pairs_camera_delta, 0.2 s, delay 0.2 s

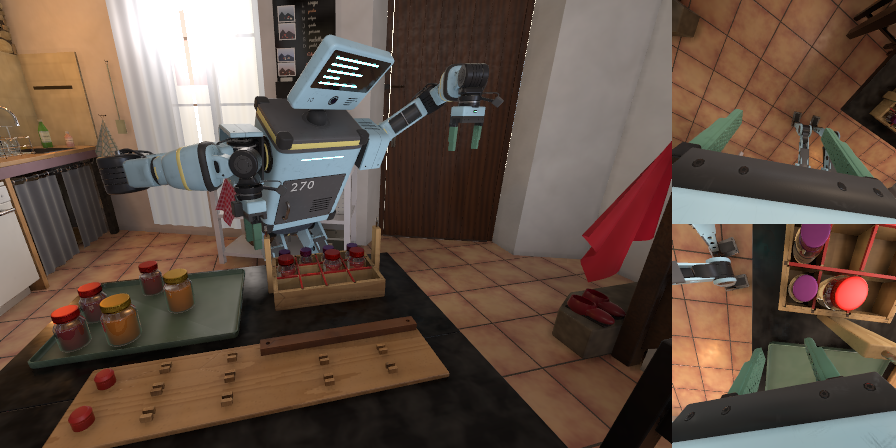R -221 45 812, 0 94 34, 54 28 -79, 56. L 420 -256 993, 1 94 33, -84 19 -52, 110. Base. Camera 1172, -1 -94 -33

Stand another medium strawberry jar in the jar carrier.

R: position x=-117 y=+17 z=-32 rotation rx=+0.1 ry=+13.5 rz=+4.9 | L: position x=+0 y=+0 z=+0 rotation rx=+0.0 ry=+0.0 rz=-0.1
